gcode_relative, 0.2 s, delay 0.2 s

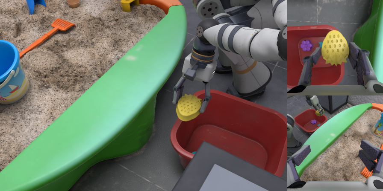R 485 -153 489, 4 75 -66, 100 -4 1, 120. L 348 319 273, 19 20 -96, 74 -67 0, 71. Camera 655 990 1050, -16 -67 -72, -98 22 1

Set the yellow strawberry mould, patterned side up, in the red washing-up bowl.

T2 G91 G1 X-32.3 Y3.8 Z-36.6 A0.0 B0.0 C0.0 S70.0
